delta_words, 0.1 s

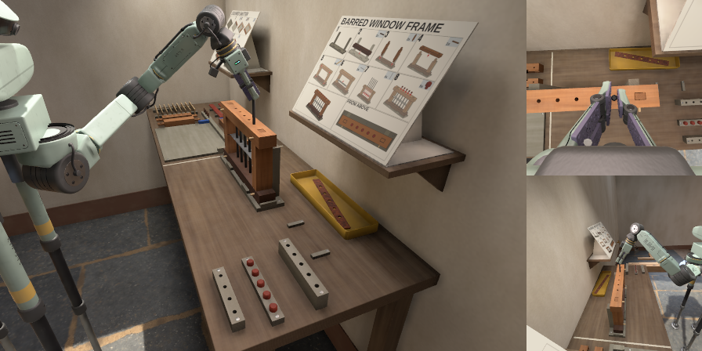R -34 254 1026, 46 87 16, 33 0 -94, 9. Base. Camera 622, 0 48 88, 100 0 0

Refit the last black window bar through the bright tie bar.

R down 27 tipaway 0 close 9
